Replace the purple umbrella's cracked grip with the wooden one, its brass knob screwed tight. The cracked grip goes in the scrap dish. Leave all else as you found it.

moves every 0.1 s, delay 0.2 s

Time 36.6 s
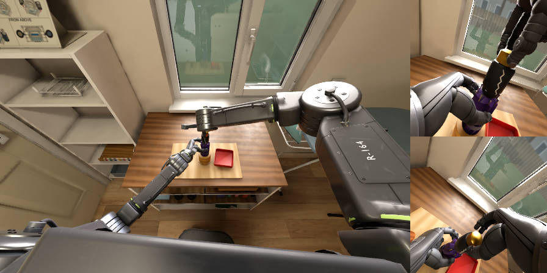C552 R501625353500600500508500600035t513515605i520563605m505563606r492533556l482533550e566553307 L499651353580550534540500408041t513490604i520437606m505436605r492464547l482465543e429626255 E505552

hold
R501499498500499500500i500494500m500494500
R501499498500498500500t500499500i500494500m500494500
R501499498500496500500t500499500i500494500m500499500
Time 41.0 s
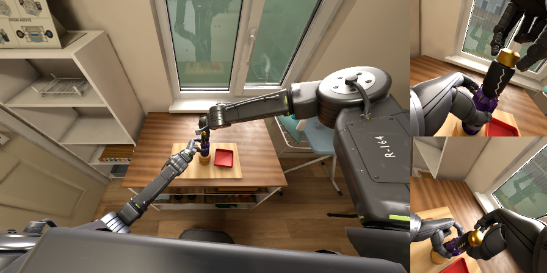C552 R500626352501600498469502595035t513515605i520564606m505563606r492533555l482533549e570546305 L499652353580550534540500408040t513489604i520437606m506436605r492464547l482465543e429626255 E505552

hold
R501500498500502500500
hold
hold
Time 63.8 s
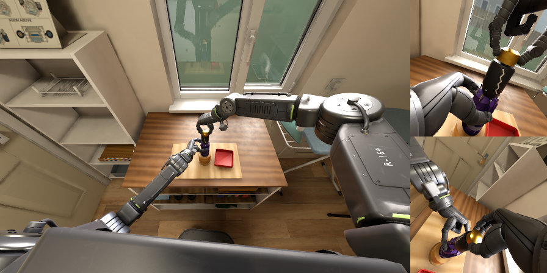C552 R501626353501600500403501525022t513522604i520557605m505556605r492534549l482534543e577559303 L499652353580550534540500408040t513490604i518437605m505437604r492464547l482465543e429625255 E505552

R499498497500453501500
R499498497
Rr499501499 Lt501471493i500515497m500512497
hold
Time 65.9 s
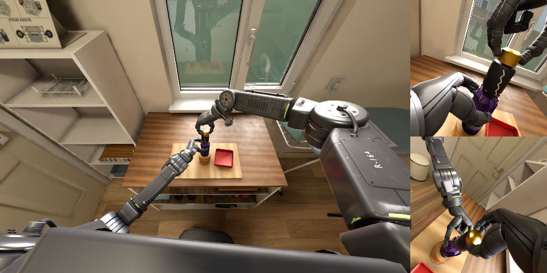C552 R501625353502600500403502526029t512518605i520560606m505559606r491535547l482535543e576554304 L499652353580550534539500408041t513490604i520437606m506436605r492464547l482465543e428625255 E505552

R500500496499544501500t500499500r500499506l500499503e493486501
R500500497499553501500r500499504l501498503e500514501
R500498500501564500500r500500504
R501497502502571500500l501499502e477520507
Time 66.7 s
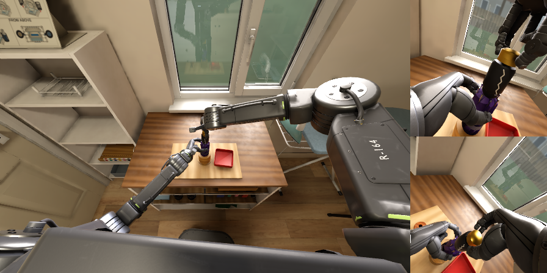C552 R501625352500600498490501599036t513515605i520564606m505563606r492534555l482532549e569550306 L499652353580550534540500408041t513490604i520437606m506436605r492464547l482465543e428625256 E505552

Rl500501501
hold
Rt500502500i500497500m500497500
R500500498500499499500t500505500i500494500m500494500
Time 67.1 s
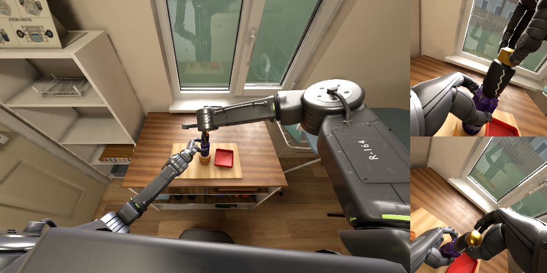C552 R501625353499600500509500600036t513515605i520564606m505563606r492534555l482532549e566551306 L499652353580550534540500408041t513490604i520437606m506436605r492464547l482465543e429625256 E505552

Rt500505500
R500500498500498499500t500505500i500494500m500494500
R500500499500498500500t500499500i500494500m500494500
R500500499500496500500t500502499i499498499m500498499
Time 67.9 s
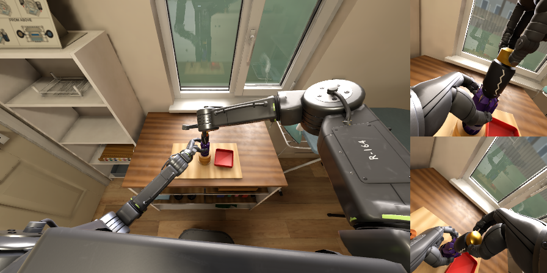C552 R501625353500600500504500600025t513519604i520557605m505556605r492534555l482533550e567551306 L499652353580550534540500408040t513490604i520437606m506436605r492464547l482465543e429625256 E505552

R500499499499454500500t500512497m500494498r500500498l501501498e524492494
R501499498499443500500t499510498i499494499m500495499r500500498e522486494
R502499498499443501500t499511497i499493498m500494498r500500498l500500498
R502498498500447501500t499513497m500493498r500500498l500500498
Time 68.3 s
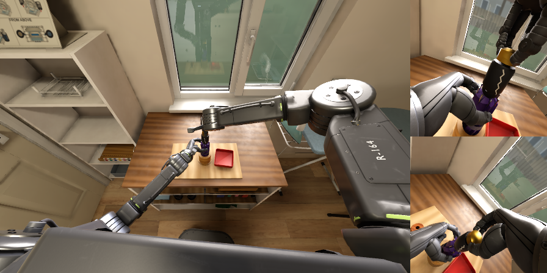C552 R501625352501600499469501595023t514521604i520556605m505556605r492534552l482534547e573549305 L499652353580550534540500408040t513490604i520437606m506436605r492464547l482465543e429626255 E505552

R501498500500451501500i499493498r500500498
R499498501501454501500r500500498l500500498e511530498 Le500499502
R499498501500455501500r500501498
R501499499500449501500l500501499
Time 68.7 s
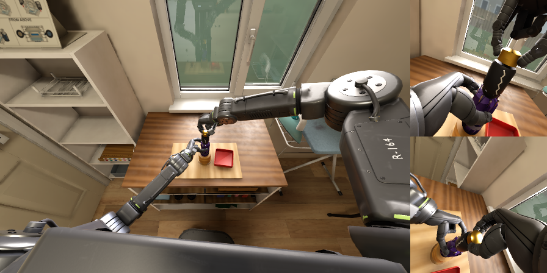C552 R501625352502600499420502559022t514521604i520556605m505556605r492534549l482534545e576548304 L499651353580550534540500408040t513490604i520437606m506437605r492464547l482465543e429625256 E505552

R502499498499440501500
R501499497499432502500
R499499497499430502500
R498498497500446502500t498514496r500501499l500500499e442507508
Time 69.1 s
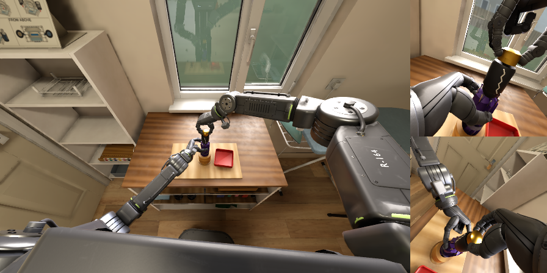C552 R501625353502600500400502504022t514521604i520556605m505556605r492535548l482535543e572565304 L499652353580550534540500408040t514490605i520437606m506436605r492464547l482465543e428625255 E505552

R498498497500469501500
hold
Rt499511497i500495499m500494498
Rt498509498i500496499m500495498
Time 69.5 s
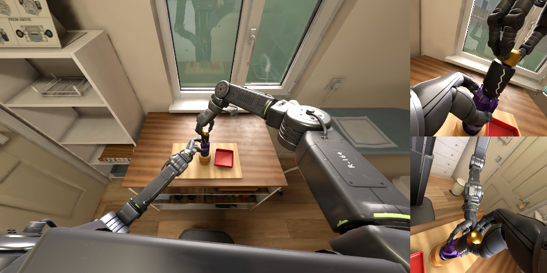C552 R501625352499600499413499450022t513521604i520556605m505556605r492535547l482535543e560567306 L499651352580550534540500408040t514490605i520437606m506437605r492464547l482465543e429625255 E505552

hold
hold
R500499498501506499500t499508498i499497499
R501499498501514499500t500503500i500499500m500498500
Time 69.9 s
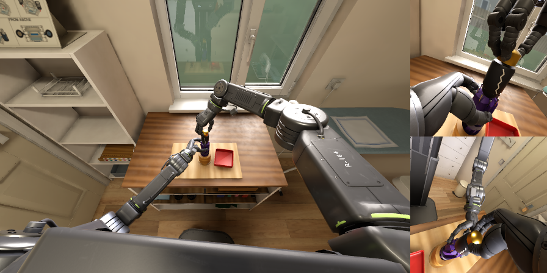C552 R501625352500600499414500448023t513521604i520556605m505557605r492536547l482535543e558566306 L499651353580550534540500408040t514490604i520437606m506436605r492464547l482465543e428625255 E505552

R502499499501534499500t501500500i500501500m500501500
R502499499500552500500t501499500i500501500m500501500e551489492
R502499499501565500500t500499500i500502500m500502500
R501499498501568501500t500498500i500502500m500502500e535457495
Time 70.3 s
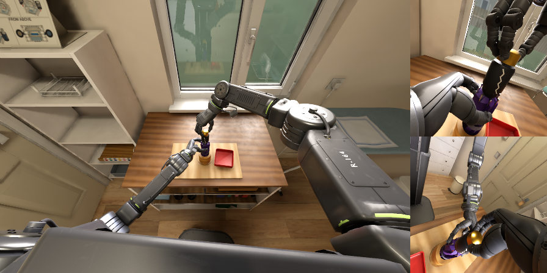C552 R501625352501600500408501462025t512520605i521556605m505558606r492536547l482535543e564566306 L499651353580550534540500408040t514490604i520437606m506436605r492464547l482465543e429625255 E505552

R499498497501560502500t500496500i500505500m500505500e511442499
R499498497501551503500t500497500r500498502l501498502e490438502
R500499497500543502500r500498505l500499504e484455502
R500500496499544501500i499501500r500499504e493487501
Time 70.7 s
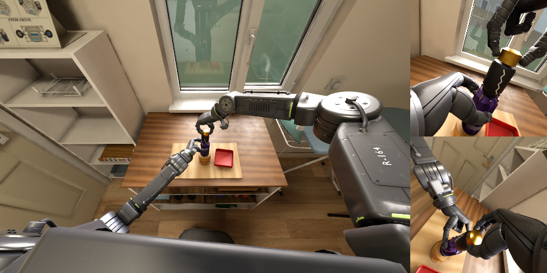C552 R501625353503600500406502534030t512518605i521560605m505561606r492536547l482535543e576554304 L499651353580550534539500408040t513490604i520437606m506436605r492464547l482465543e428625256 E505552

R500499497499553501500r500500503l500500502e499516502
R500498500501564501500r500500502l500500503
R501497502503571501500
R500497501503565500500r500500502e468517508
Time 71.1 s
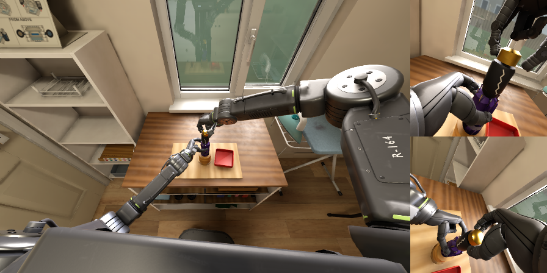C552 R501626352502600498436503577035t512516605i520563605m505564606r492534551l482534546e574545304 L499652353580550534540500408040t513490604i520437606m506436605r492464547l482465543e429625256 E505552

R499498500502543500500
Rr500500502l501499501
R501499499501507499500
hold
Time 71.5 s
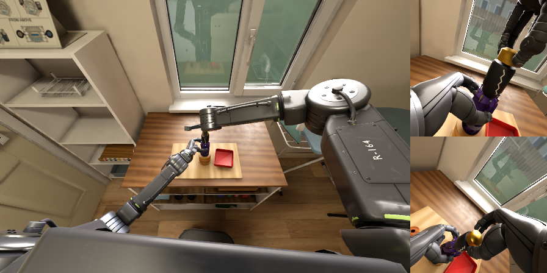C552 R501625352500600499503501600035t512516605i520563605m505564606r492534554l482533549e567551306 L499652353580550534540500408040t513490604i520437606m506436605r492464547l482465543e429625256 E505552

hold
R501499499500500500500
R500500499t500502500i500499500m500498500
R500500499500499501500t500505500i500495500m500494500
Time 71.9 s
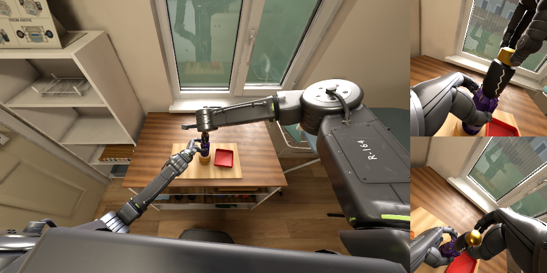C552 R501625353501600500509500600035t512516605i520563605m505564606r492534555l482532550e566551307 L499652353580550534540500408040t513490604i520437606m506436605r492464547l482465543e429625256 E505552

Rt500505500
R500499499500498501500t500505500i500495500m500494500
R501499499499498500500t500499500i500495500m500494500
R501499499499496500500t500499500i500495500m500494500
R501499499500495500500t500504499i500499500m500498499
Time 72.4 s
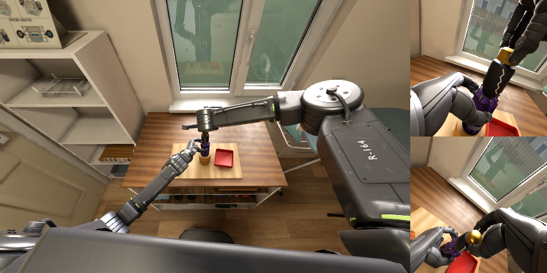C552 R501625353500600500507500600025t512520605i520558605m505557606r492534555l482532550e566552306 L499652353580550534540500408040t513490604i520437606m506436605r492464547l482465543e429625256 E505552

R500499499500492500500t501512497i500498499m500498498r500500499l500501499
R500499498500488500500t501518495i499496498m500496497r500500497l500500498
R500499499500472501500t501517496i499494498m500494497e517493496
R500499498500454501500i499493498m500493497l501500498
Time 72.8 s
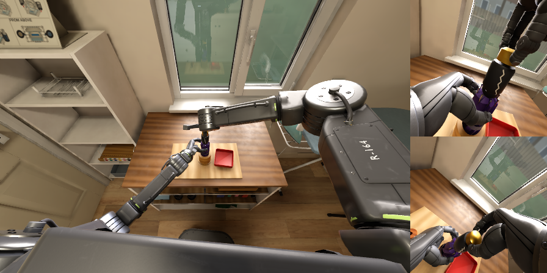C552 R501625353500600499502501600024t513520604i520556606m505555606r492534555l482533549e567552306 L499652353580550534540500408040t513490604i520437606m506436605r492464547l482465543e429625256 E505552

R501499498500444501500t500514496r500500498l501501498
R502499498500444501500r500500498e515485495
R502499499500448501500r500500498l500500498
R500498500501452501500e507504498
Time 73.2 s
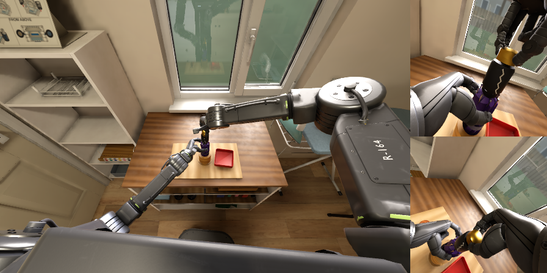C552 R501625352500600499460501592022t513522604i520557605m505556605r492534552l483533547e574549305 L499652353580550534540500408040t513490604i519437605m506436605r492464547l482465543e429625256 E505552

R499499501501454501500r499500498l500500498
R500499500501455501500
R501499499500449501500
R501498497500440501500r500501499l500501499
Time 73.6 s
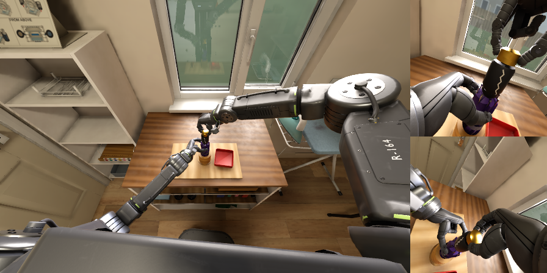C552 R501625353501600499417501555022t513522604i520557605m505556605r492534550l482533545e577549304 L499652353580550534540500408040t513490604i519437605m506436605r492464547l482465543e429625256 E505552

R500499497500433501500e458534507
R499499497500430502500
R498498497500445502500
R498498496500467501500m500493498r500501499l500501499
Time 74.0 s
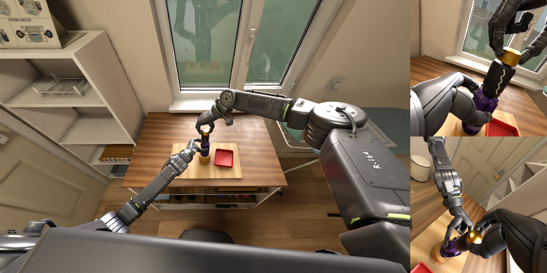C552 R501625353501600499400501495022t513522604i520557605m505556605r492534548l482534544e572564304 L499652353580550534540500408040t513490604i519437605m506436605r492464547l482465543e428625256 E505552

hold
hold
R502499498 Lt503471493i499515497m499512497
hold
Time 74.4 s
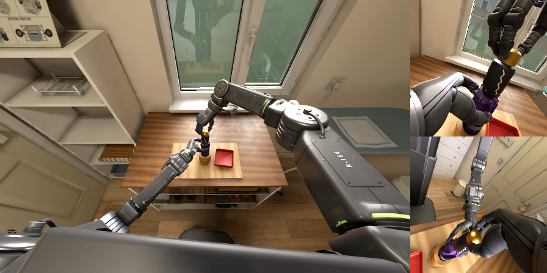C552 R501625352499600499414499449022t513522604i520557605m505556605r492535547l482535543e559567306 L499651352580550534540500408040t513490604i520437605m506437605r492464547l482465543e429625255 E505552

hold
hold
R501498498500505500500t500509498i500495499m500496499r500501500
R501499498500514500500t500502500i500499500m500499500r500501500
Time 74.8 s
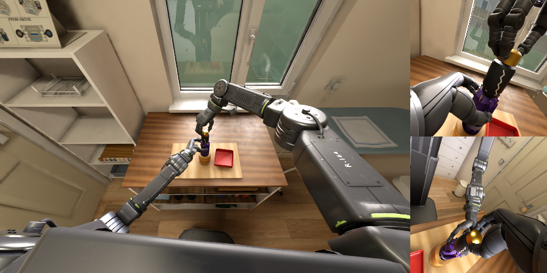C552 R501625353500600499414499449022t513522604i520557605m505556605r492535547l482535543e558567306 L499651352580550534540500408040t513490604i520437606m505436605r492464547l482465543e428625255 E505552

R501499498500533500500t500499500i500501500m500501500r500499500e538494496
R501499499500552499500t500499500i500502500m500501500r500499500
R502499499500565499500t501499500i500502500m500502500
R500499498501568501500t501498500i500502500m500502500e536458495
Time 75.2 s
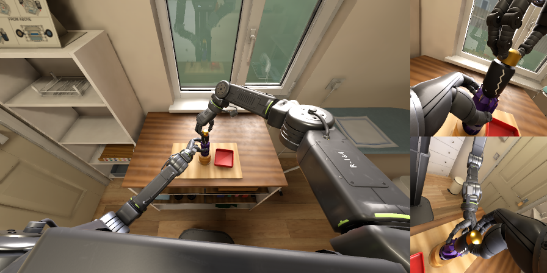C552 R501625353500600500408500461024t512520604i520557605m506557606r492536547l482535543e564566305 L499651352580550534540500408040t513490604i520437606m505436605r492464547l482465543e429625255 E505552

R499498497501561502500t501496500i499504500m500506500r500500502l500499501
R499498497501551502500t500497500m500505500r500499503l501497503
R500498496500543502500t500498500i500502500r500499506l500499504e485453502
R500500496499544501500l500499503e493484501
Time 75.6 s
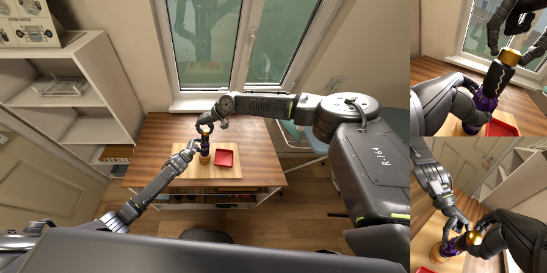C552 R501625353501600500409501541032t513517604i520562605m506562606r492535548l482535543e576549304 L499651353580550534540500408040t513490604i520436606m505436605r492464547l482465543e428625256 E505552

R500499497499553501500l500501503e498513502
R501498500501564501500r500500502
R501497502502571500500l500500501e477522507
R500497502502565500500r500500502l500499502
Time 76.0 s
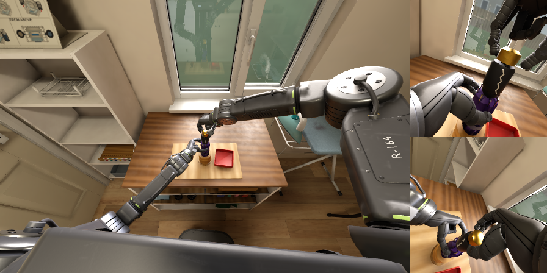C552 R501626352501600498436502577035t513516604i520563605m506563606r492534553l482533547e575545304 L499652353580550534539500408040t513490604i520436606m505436605r492464547l482465543e429625256 E505552

R499498500502543500500
hold
hold
R502499499500502500500
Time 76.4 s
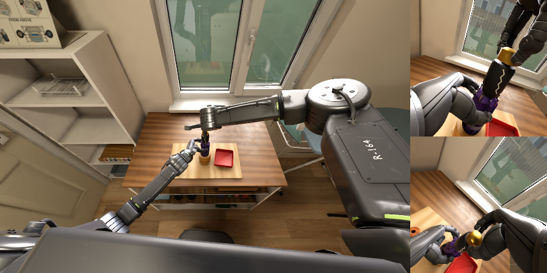C552 R501625353499600499505501600035t513516604i520563605m506563606r492534555l482533550e567551306 L499652353580550534540500408040t513490604i520436606m505436605r492464547l482465543e429625256 E505552

hold
Rt500501500i500498500m500497500
R501500499500500499500t500505500i500495500m500494500
Ri500495500
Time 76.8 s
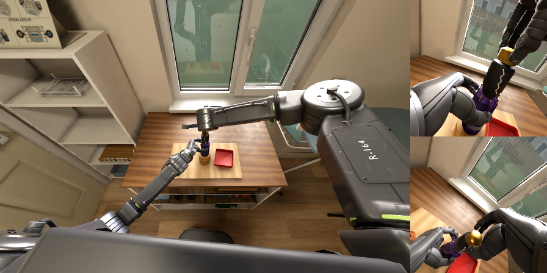C552 R501625353499600500508500600035t513516604i520563605m506563606r492534555l482533550e566552306 L499652353580550534540500408040t513490604i520436606m505436605r492464547l482465543e428625256 E505552

R501499498500499499500t500504500i500495500m500494499
R501499499500498500500t500499500i500495500m500494499
R501499499500496500500t500501500i500499500m500498500
R501499499500495500500t500508499i499497499m500497499r500500499
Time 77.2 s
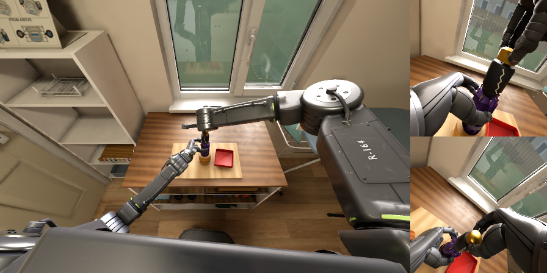C552 R501625353500600500508500600026t513519605i520558606m506557606r492534555l482533550e566551306 L499652353580550534540500408040t513490604i520437606m505436605r492464547l482465543e429625256 E505552

R501499498500492500500t501515497i499496499m499496498r500500497l501500498
R501499498500488500500t501517496i499494498m499494497
R500499498500472500500t500515496i499493498e517493496
R501499498500454500500t500515496i499490498m500492498r500500498l501500498
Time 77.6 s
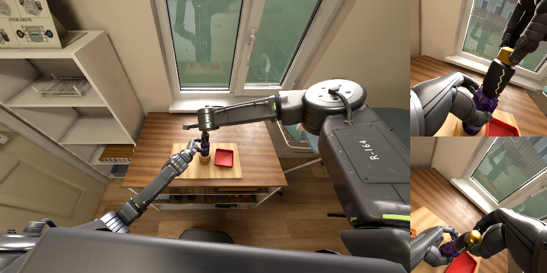C552 R501625353501600499503501600024t513520605i520557605m505556605r492534554l482533549e567551306 L499652353580550534540500408040t513490604i520437606m505436605r492464547l482465543e429625256 E505552

R501499498499443501500r500500498e525487493
R502499498499443501500r500500498l500500498
R501499499499447501500
R500499500500451501500t500515496r500500498l500500498
